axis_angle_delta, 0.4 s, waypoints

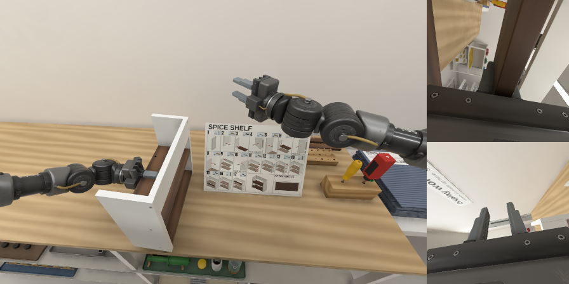R 648 -19 454, 73 68 -2, -1 -1 -100, 32. L 485 210 194, -4 -100 -2, 1 -2 100, 15. Base. Head 5 42. Camera 137 9 694, 74 6 -67, 9 -100 0

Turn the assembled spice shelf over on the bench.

right position: -0.3 -0.1 0.1; rotation: 0.31 -0.95 -0.10 0.1
left position: -5.9 -0.1 6.5; rotation: -0.81 -0.41 -0.42 1.5; gripper: 0.1
base: 0.0 0.0 0.0
head: -0.1 0.0
